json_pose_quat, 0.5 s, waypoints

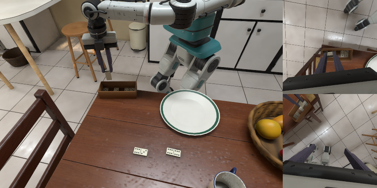R 375 -148 267, 0 0 -100, 0 -100 0, 128. L 590 71 127, 0 0 -100, -89 46 0, 25. Camera 760 665 567, -35 -60 -72, -84 54 -4
{"right": {"position": [0.375, -0.148, 0.267], "rotation": [0.000, -1.000, 0.000, -0.001], "gripper": 0.128}, "left": {"position": [0.590, 0.071, 0.127], "rotation": [0.000, -0.518, 0.855, 0.000], "gripper": 0.025}}

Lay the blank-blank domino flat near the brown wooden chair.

{"left": {"position": [0.591, 0.072, 0.127], "rotation": [0.000, -0.871, 0.490, -0.001], "gripper": 0.022}}
